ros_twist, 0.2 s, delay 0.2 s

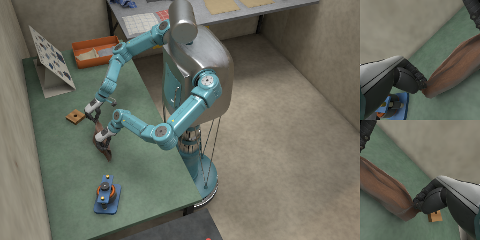R 531 -110 109, 0 0 -100, 100 0 0, 0, tips 13 38 124, 22 48 125, 4 48 125. L 531 90 108, 0 1 -100, -100 0 0, 0, tips 14 -39 124, 22 -51 126, 4 -48 124. Base. Camera 674 1238 1512, -30 -61 -73, -91 41 3

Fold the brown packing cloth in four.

right_twist: {linear: {x: -0.076, y: -0.003, z: -0.059}, angular: {x: 0.00, y: 0.00, z: 0.00}}
right_gripper: {position: 0.000}
right_thumb: {thumb_x: 0.000, thumb_y: 0.000, thumb_z: 0.000}
right_index: {index_x: 0.000, index_y: 0.000, index_z: 0.000}
right_middle: {middle_x: 0.000, middle_y: 0.000, middle_z: 0.000}
left_twist: {linear: {x: -0.075, y: 0.002, z: -0.059}, angular: {x: 0.00, y: 0.00, z: 0.00}}
left_gripper: {position: 0.001}
left_thumb: {thumb_x: 0.000, thumb_y: 0.000, thumb_z: 0.000}
left_index: {index_x: 0.000, index_y: 0.000, index_z: 0.000}
left_middle: {middle_x: 0.000, middle_y: 0.000, middle_z: 0.000}
cmd_vel: {linear: {x: 0.000, y: 0.000}, angular: {z: 0.00}}
